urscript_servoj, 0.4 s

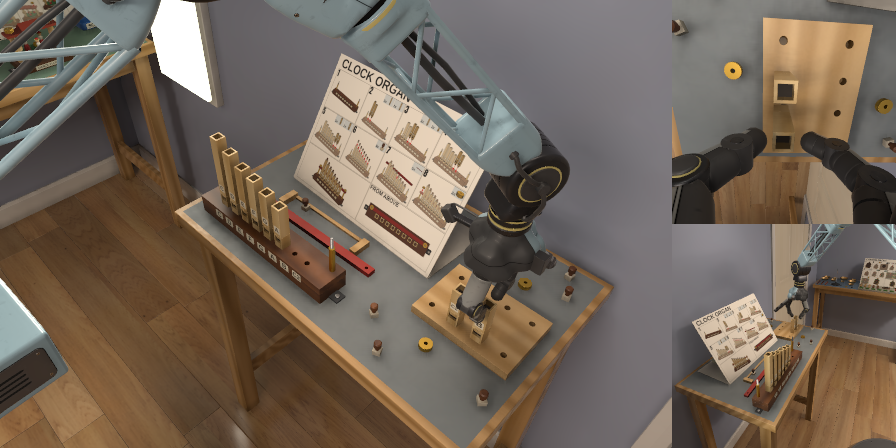R joints 35 47 2 89 1 40 -31, 692 -417 118, 6 0 -100, 100 -6 6, 33, tips 0 -29 176, 30 125 157, 0 27 177, -30 125 157. Torso joints 594. Camera 124 -609 796, 54 49 -68, 67 -74 0
servoj([0.6112, 0.8260, 0.0274, 1.5609, 0.0122, 0.7067, -0.5426])
rq_move(200)
set_thumb([0.000, -0.029, 0.176])
set_index([0.030, 0.125, 0.157])
set_middle([0.000, 0.027, 0.177])
set_ring([-0.030, 0.125, 0.157])
set_torso([0.594])

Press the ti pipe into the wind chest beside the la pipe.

servoj([0.6109, 0.8441, 0.0270, 1.5622, 0.0117, 0.6844, -0.5429])
rq_move(251)
set_thumb([0.000, -0.010, 0.170])
set_index([0.030, 0.121, 0.160])
set_middle([0.000, 0.001, 0.169])
set_ring([-0.030, 0.120, 0.161])
